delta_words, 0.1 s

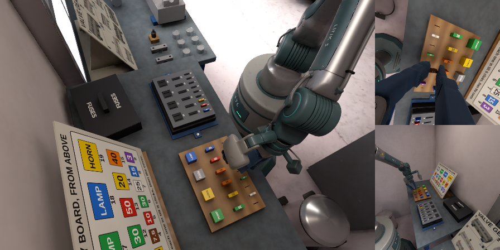R 193 573 192, -24 97 -11, -89 -26 -37, 18. Camera 1524, 6 88 48, 100 -7 0

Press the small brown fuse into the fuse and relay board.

R left 23 away 51 tipaway 0 close 4
